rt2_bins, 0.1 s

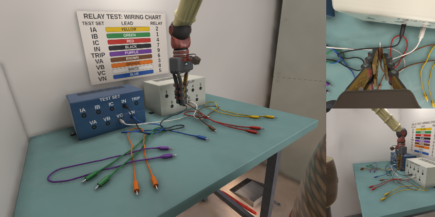R 686 -172 90, 0 0 -100, 5 -100 0, 11. Base. Camera 138 338 309, 76 -56 -32, -61 -79 -7

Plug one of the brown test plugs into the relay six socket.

0 135 127 121 128 128 122 255 128 128 128
